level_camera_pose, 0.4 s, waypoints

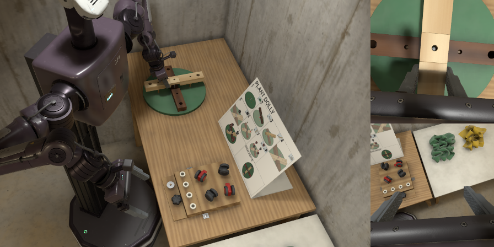R -86 948 486, 65 76 0, 4 -3 -100, 110. L -51 1310 1285, 30 95 9, 28 1 -96, 43. Base. Camera 1393, 3 79 62, 100 -3 0
R478737371565576500504497400110 L487828571530595509528501404043 B500500500

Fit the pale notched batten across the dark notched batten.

L487830571531595509528500404033
